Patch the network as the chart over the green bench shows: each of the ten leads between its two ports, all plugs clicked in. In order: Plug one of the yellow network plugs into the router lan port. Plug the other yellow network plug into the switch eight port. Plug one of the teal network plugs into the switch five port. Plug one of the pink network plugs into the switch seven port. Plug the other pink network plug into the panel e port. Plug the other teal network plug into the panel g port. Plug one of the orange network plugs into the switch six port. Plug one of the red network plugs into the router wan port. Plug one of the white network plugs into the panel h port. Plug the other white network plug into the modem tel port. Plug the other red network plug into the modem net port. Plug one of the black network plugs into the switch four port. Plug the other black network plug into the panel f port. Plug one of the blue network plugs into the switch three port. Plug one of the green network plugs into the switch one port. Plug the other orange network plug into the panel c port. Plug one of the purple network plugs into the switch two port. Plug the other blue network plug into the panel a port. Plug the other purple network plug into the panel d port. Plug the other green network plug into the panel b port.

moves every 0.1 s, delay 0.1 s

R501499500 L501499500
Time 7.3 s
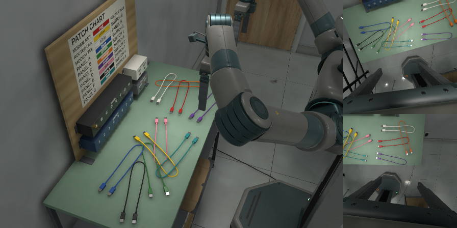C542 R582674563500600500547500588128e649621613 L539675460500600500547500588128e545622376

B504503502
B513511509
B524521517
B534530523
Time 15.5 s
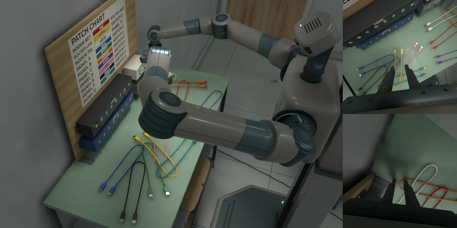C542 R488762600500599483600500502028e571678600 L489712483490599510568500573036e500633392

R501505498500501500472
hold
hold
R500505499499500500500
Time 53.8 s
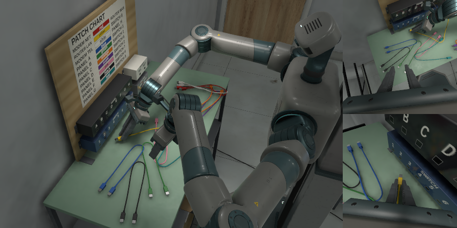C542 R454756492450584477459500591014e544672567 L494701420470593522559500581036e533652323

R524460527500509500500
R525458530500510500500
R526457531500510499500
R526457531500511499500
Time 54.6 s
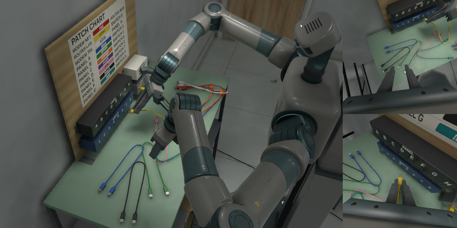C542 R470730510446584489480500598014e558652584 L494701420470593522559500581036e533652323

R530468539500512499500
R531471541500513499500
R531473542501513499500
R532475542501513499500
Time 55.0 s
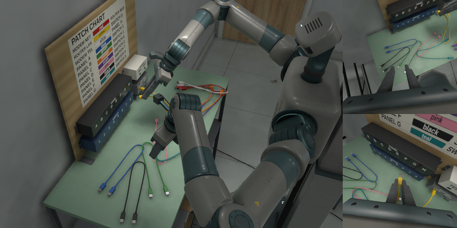C542 R479720522445584496493500600014e568645592 L494701420470593522559500581036e533652323

R532474542500513500500e533482522
R532474543500513500500
R532474543500513500500
R532474541500513499500
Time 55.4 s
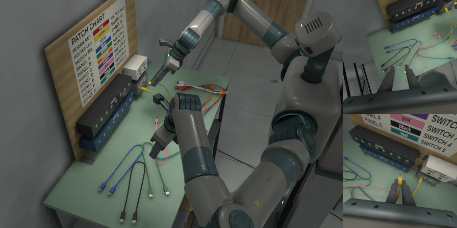C542 R489712536445584504508500600014e580640600 L494701420470593522559500581036e533652323

R532472535500511499500
R530471527500509499500
R523479514500507499500
R513492501500506499500
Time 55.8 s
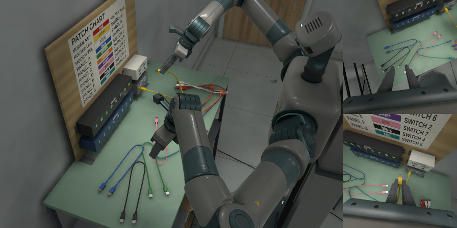C542 R499703546446584510519501598014e590636604 L494701420470593522559500581036e533652323

R499515490501505499500e482499488
R487534483500505499500
R479548479500506499500
R476553478500506499500
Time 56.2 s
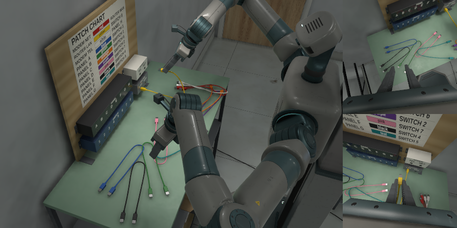C542 R499708543448585514525500597014e582637600 L494701420470593522559500581036e533652323

R476555478500506499500
R476555478499505499500e456530473
R475555478499505499500
R475553480499504499500
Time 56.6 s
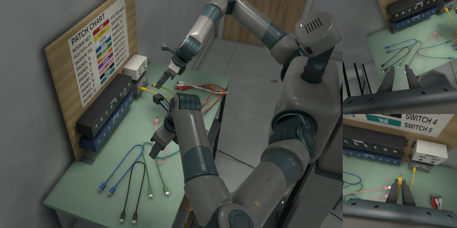C542 R490726536451586517532500595014e567646592 L494701420470593522559500581036e533652323

R473546486
R470537494
R468526502
R467517508
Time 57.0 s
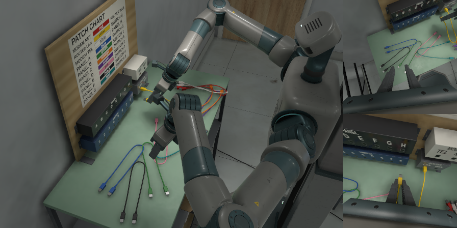C542 R480741532453586518535499594014e559656585 L494701419470593522559500581036e533652323

R471512510
R476511509
R484509507
R491506504
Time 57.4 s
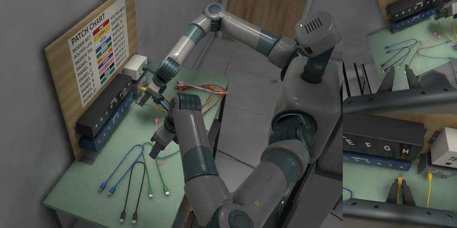C542 R471746535453586518535500594014e556660583 L494701420470593522559500581036e533652323

R496503502
R499501501
R500500501
hold
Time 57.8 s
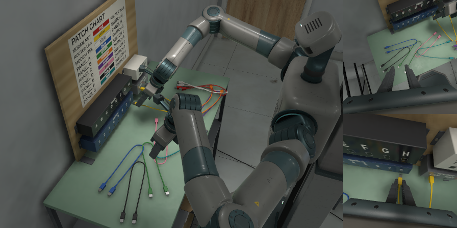C542 R469747536452586518535500594014e556661583 L494701420470593522559500581036e533652323

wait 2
R499499501
R497499501
R495499502
R493499502
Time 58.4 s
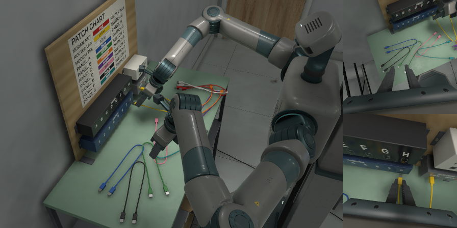C542 R468748536452586518535500594014e555661583 L494701420470593522559500581036e533652323

R493499503
R493499503
R494499503
R495499503
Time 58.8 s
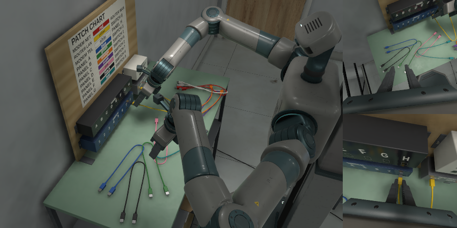C542 R466747537453586518535500594014e555661582 L494700420470593522559500581036e533652323

R496500502
hold
hold
hold
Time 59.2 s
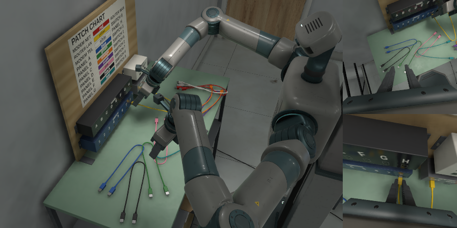C542 R465747537453586518535500594014e555662582 L494701420470593522559500581036e533652323

R497500502
R495500503
R493500504
R490500505
R489500505
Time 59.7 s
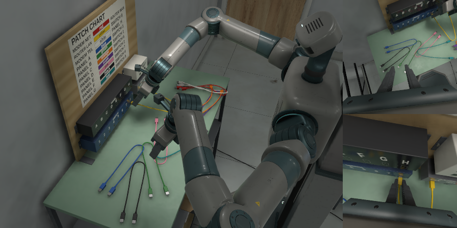C542 R464747537453587517535500594014e554662581 L494700419470593522559500581036e533652323

R489500505
R492499504
hold
hold
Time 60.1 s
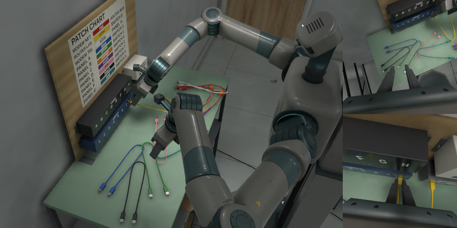C542 R464747538454587517535500594013e554662581 L494700419470593522559500581036e533652324

R496500503
R500500502
R501500501
R502500501500500502510
R502499501500500501509
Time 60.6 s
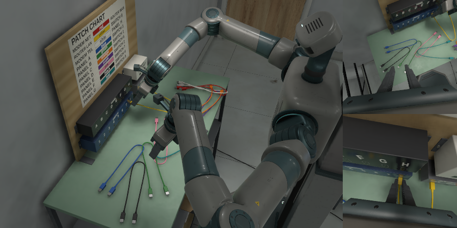C542 R464747537453586518535500594013e554662581 L494701420470593522559500581036e533652323

R502499500
hold
hold
R504494499e500493498
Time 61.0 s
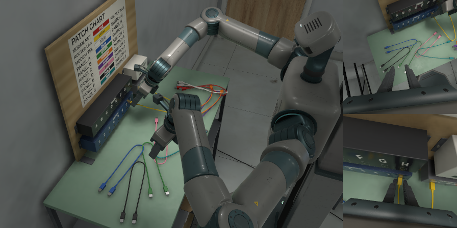C542 R464747538452586518535500594022e554662582 L494701420470593522559500581036e533652323

R507490498e501491499
R509485498
R510484498
R508488499
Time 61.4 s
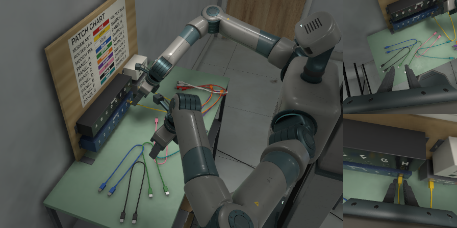C542 R465745537452586518535500594022e555658582 L494701420470593522559500581036e533652323

hold
R502497500
hold
hold
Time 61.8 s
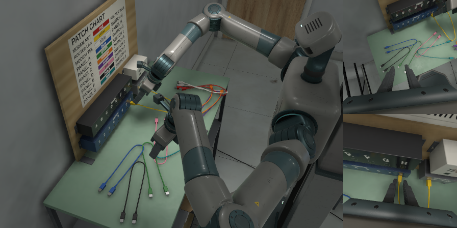C542 R467742536452586518535500594022e556657582 L494701420470593522559500581036e533652323

R504496500500501500500
R508493498500504500500
R516491495500510500500
R525491491500518499503
R535493487499528498500
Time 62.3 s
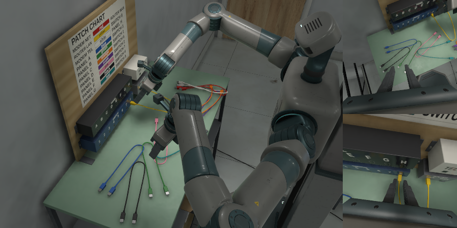C542 R469741535454586521541500591023e555655581 L494701420470593522559500581036e533652323

R542496485499536498500
R546498483498542498500
R548500483498545498500
R548501482498546498500
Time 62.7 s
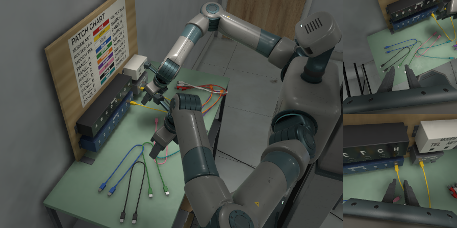C542 R482740530466588535572501569025e550654572 L494701419470593522559500581036e533652323

R549501482498546498503e483503469
R549501482498546498500e486504474
R550501482498546499505e488505477
R550502482498546499500
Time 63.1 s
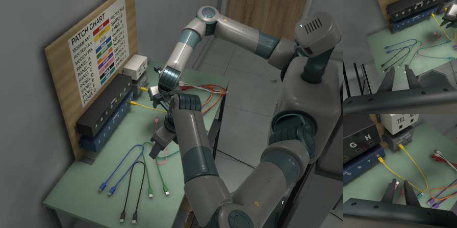C542 R497740524488589544597501524031e545655564 L494701420470593522559500581036e533652323

R550504483498544499500
R546508486498537499500
R540514491498530500500
R530520498498520500500
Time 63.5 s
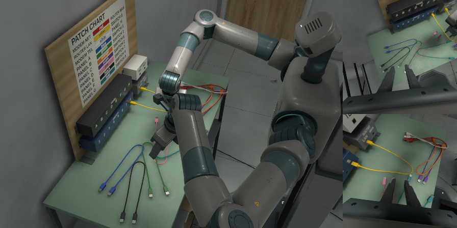C542 R512742518509590542598500479030e544658563 L494701420470593522559500581036e533652324

R521523504499512500500
R512521506
R507515506
R504509504
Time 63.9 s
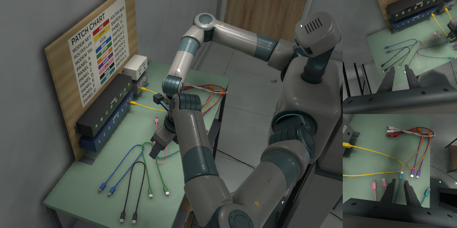C542 R518749519515591540594500465030e544662565 L494701420470593522559500581036e533652323

hold
hold
hold
hold
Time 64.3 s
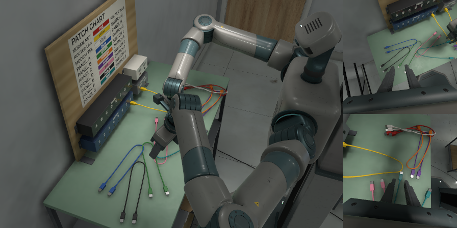C542 R519751519515591540594500465030e544663565 L494701420470593522559500581036e533652323

R502503503500501500500
R504508506500503500500
R506516510500504500500
R507521513499505501500
R507523513499504501500
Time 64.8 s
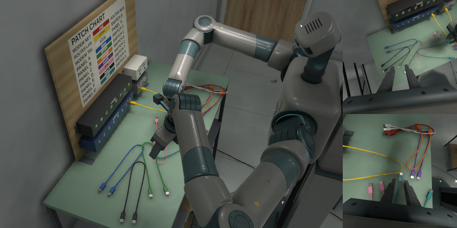C542 R520755522516591539592500461030e545666568 L494701420470593522559500581036e533652323

R506522511
R504516508
R503511505
hold
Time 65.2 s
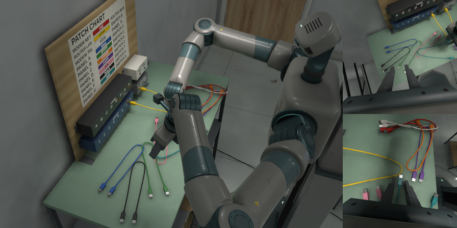C542 R521761525517591538591500459030e546670570 L494701420470593522559500581036e533652323

R502502502500500500500
hold
R501500501500500500469
hold
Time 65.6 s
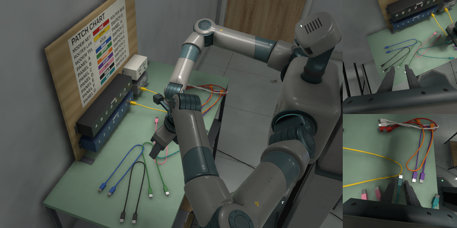C542 R522762525517591538591500459025e546670570 L494701420470593522559500581036e533652323

R501499500
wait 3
R501497499
R500493498
R498487495
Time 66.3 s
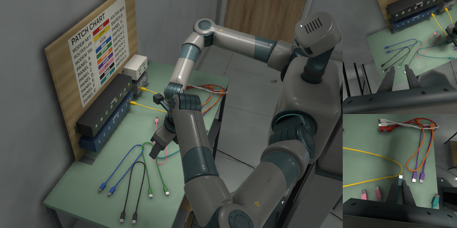C542 R522762525517591538591500459014e546670570 L494701420470593522559500581036e533652323

R496481491
R494475488
R494469486
R493464484
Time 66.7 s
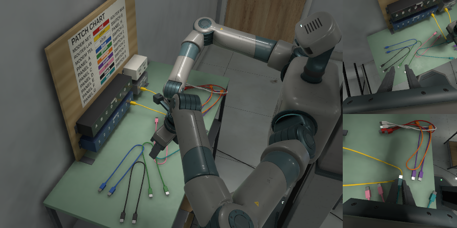C542 R520756522517591538591500459014e545666567 L494701420470593522559500581036e533652323

R492462483500498500500e495477483
R487468484500491500500e494479480
R480475484500482500500
R472486485500470500500
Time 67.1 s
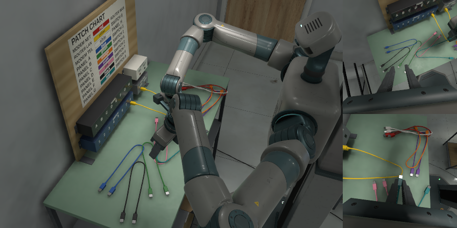C542 R516745517515591539593500464014e543659562 L494701420470593522559500581036e533652323

R465493486500461500500
R460499487500455500500
R458501486500453501500
R457501487500452501500
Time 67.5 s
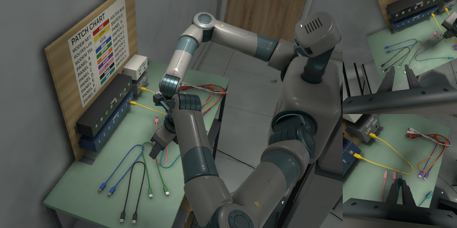C542 R504743512498591542600499505014e541658557 L494701419470593522559500581036e533652324

R457502486500451501500
R457502486500451501500
R457502486500451501500
R457502486500451501500
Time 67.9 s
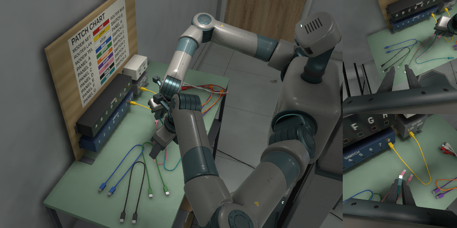C542 R490744508477591535583499556014e542658558 L494701420470593522559500581036e533652324

R457502487499453501500
R456503489499461501500
R454504491499470501500
R455506496500481501500
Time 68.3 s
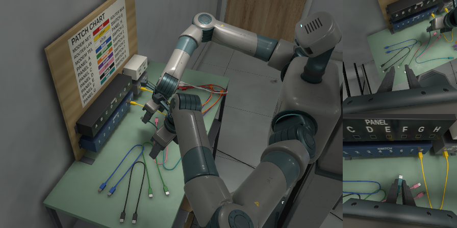C542 R476745504463591520547500589014e542660561 L494701420470593522559500581036e533652323

R458508502500490501500
R464508507
R470507510
R478503509
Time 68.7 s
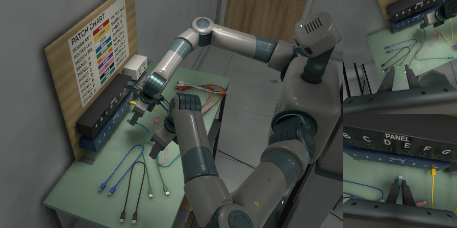C542 R462748504461591515535499594014e541665558 L494701419470593522559500581036e533652323

R486501506
R493500504
R497499502
hold
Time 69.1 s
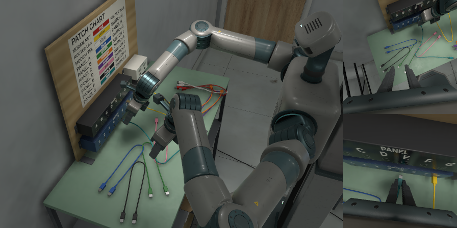C542 R457748506461591515535500594014e540666557 L494701420470593522559500581036e533652323

hold
hold
R498498502
R496498502
R493498503
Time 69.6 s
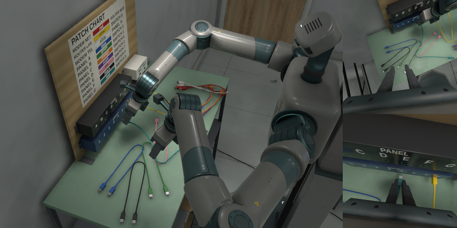C542 R456748507461591515535500594014e540666557 L494701420470593522559500581036e533652323

R492499503
R493499504
R494499503
R496498503
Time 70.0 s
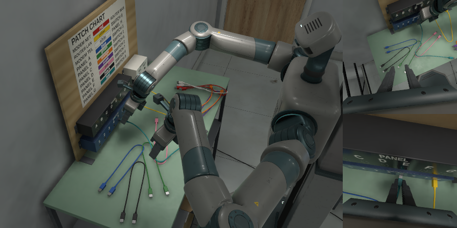C542 R454748507461591515535500594014e540667556 L494701420470593522559500581036e533652323

hold
hold
hold
R497498502
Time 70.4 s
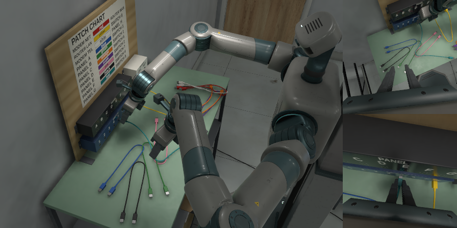C542 R453748508461591515535500594014e539667555 L494701419470593522559500581036e533652323

R496498503
R494498503
R491499504
R490499505
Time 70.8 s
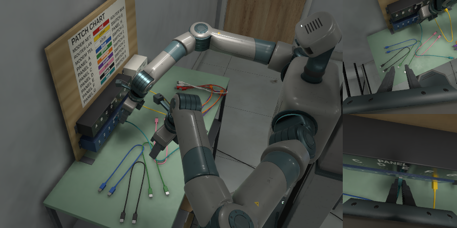C542 R453748508462591515535500594014e539667555 L494700419470593522559500581036e533652324

R489499505
hold
hold
hold
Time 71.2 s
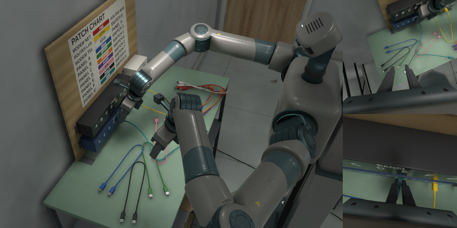C542 R451748508462592515535500594014e539668554 L494700419470593522559500581036e533652324

hold
R497499503
R499499502
R500499501
R501499501500500502510
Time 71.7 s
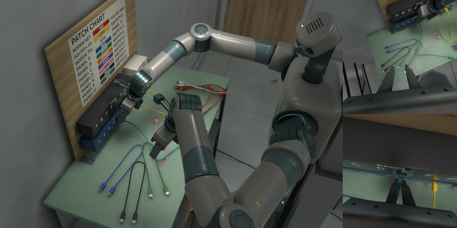C542 R451748508462591515535500594014e539668554 L494701420470593522559500581036e533652324

R501499501500500501509
hold
hold
R502497500
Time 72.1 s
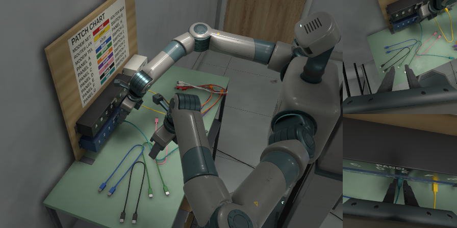C542 R451749508461591515535500594023e539667555 L494701420470593522559500581036e533652323

R504493500
R506488499
R508484498e501488500
R508483498
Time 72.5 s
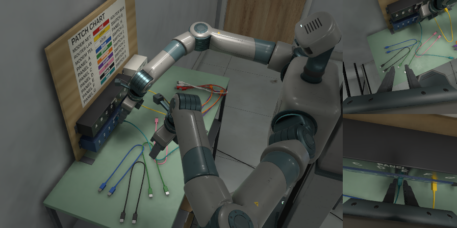C542 R452746508461591515535500594023e540665555 L494701420470593522559500581036e533652323

R506488499
R504493500
hold
hold
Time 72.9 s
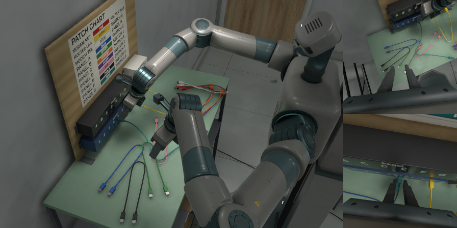C542 R454743508461591515535500594023e540663556 L494701420470593522559500581036e533651323

hold
R504496500500501500500
R508493501500504500503
R516490503500511501500
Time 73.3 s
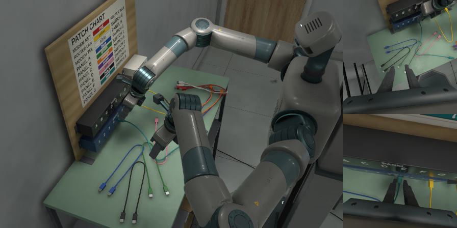C542 R454742507461591515536500593023e540662556 L494701420470593522559500581036e533651323

R524490505500520500505
R533493509500531500500
R539496512500539500503
R543499514500544500500
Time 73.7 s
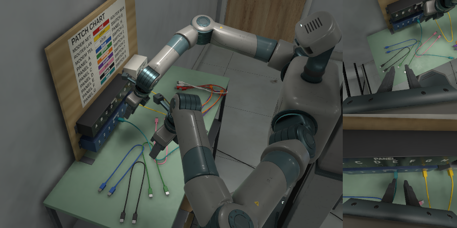C542 R463740510467591525561500579031e540659555 L494701420470593522559500581036e533651323

R545501515500547500500
R546502515500548500500
R546504515500548499505
R545509516500545499500
